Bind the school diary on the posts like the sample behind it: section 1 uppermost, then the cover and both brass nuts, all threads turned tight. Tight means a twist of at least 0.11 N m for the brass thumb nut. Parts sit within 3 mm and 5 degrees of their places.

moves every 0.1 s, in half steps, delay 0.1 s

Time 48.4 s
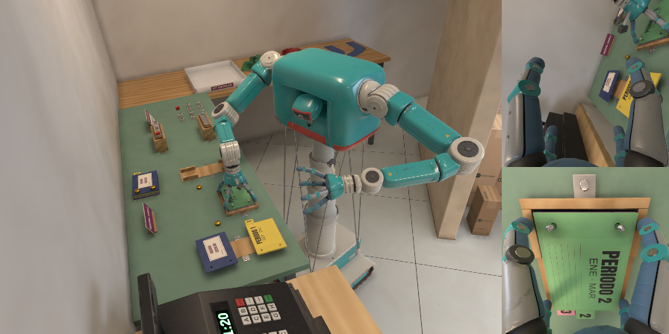C535 R467736540501600498410502544126t500414614i586500615m500585615r414500615e456682614 L525688482401512502506536593126t500573623i573500623m500427623r427500623e649669489

R500494502
R502484502r497500498
R502474500e490486500
R502462500
R502452500
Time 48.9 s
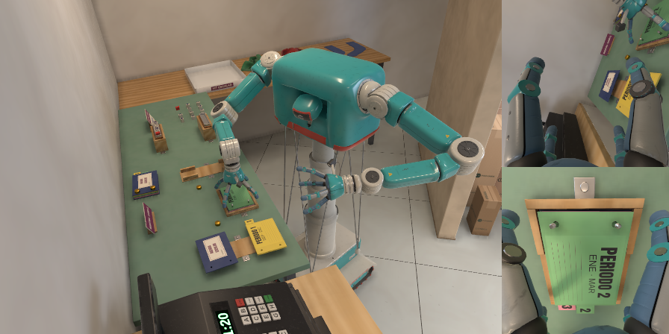C535 R467731540501600498410502544126t500407609i593500610m500593610r407500610e454679613 L525688482401512502506536593126t500573623i573500623m500427623r427500623e649669489

R500442500
R500434502500500498500
R502438502
R502452502500500500500
R502472500
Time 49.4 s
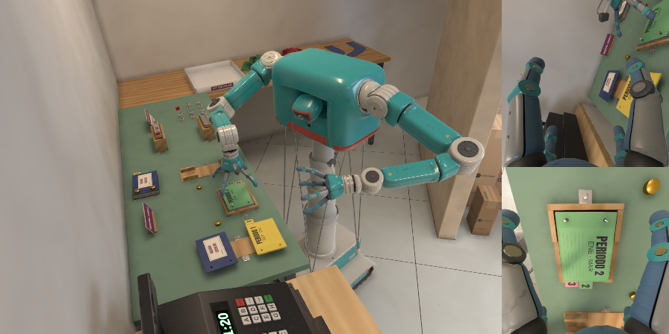C535 R467717540501600497410502544126t500407609i593500610m500593610r407500610e451674612 L525688482401512502506536593126t500573623i573500623m500427623r427500623e649669489

hold
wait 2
R500496502
hold
R500490500e502498502 L500490502e500492500
R500478500e508494500 L500478502e500478500
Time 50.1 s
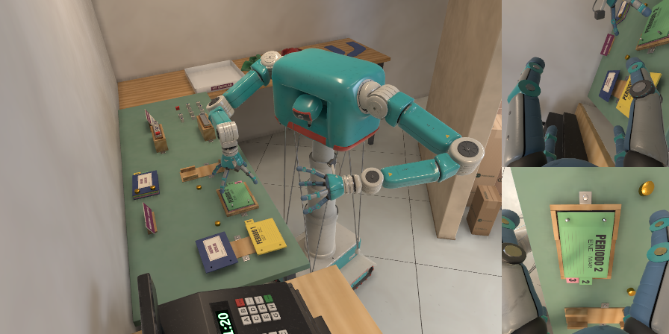C535 R467716540501600497410502544126t500407609i593500610m500593610r407500610e451673612 L525688482401512502506536593126t500573623i573500623m500427623r427500623e649668489

R502466502e512486499 L502464502e500464500
R502456502e514478499 L502454502e500456500
R502444502e514472497 L500444500e500448498
R500444502e512468497 L500442500e500448498
R502450502e510468498 L500450502e500452500
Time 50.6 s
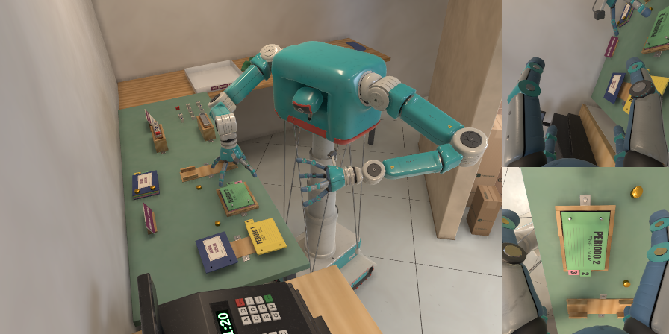C535 R467704540501600497410502545126t500407609i593500610m500593610r407500610e455666612 L525676482401512502506536593126t500573623i573500623m500427623r427500623e649656489

R500454500e510468498 L502454502e500454500
R500456500e508468498 L502454502e500456500
R502458502e508470498 L500456500e500460500
R502458502e508470498 L500458502e500460500
R500456502e510470498 L502458502e500460500
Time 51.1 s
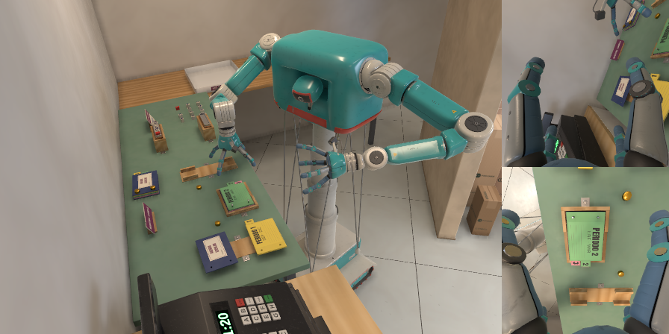C535 R467693540501600497411502545126t500407609i593500610m500593610r407500610e457658611 L525664482401512502506536593126t500573623i573500623m500427623r427500623e649644488

R500460502e512472497 L502458502e500460500
R502460500e514472497 L500458500e500460500
R502460500e514472497 L500460500e498460500
R500468502e516478498 L500468502e498464500
R502482502e518494498 L502482502
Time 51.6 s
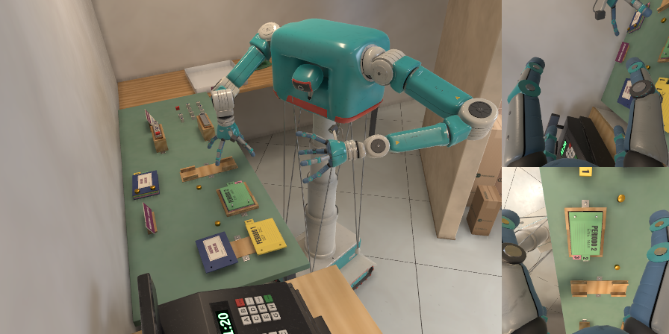C535 R467682540501600497411502545126t500407609i593500610m500593610r407500610e461650611 L525654482401512502506536593126t500573623i573500623m500427623r427500623e649633488

Re514504497
hold
L500496500
hold
hold
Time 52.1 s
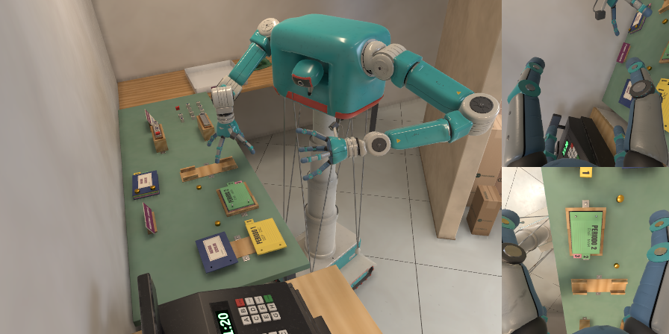C535 R467681540501600497411502545126t500407609i593500610m500593610r407500610e462651610 L525653482401512502506536593126t500573623i573500623m500427623r427500623e649632488

B500500502
B502500509
B504500519
R500498500500498500500 B505500531
L504496501 B506501540
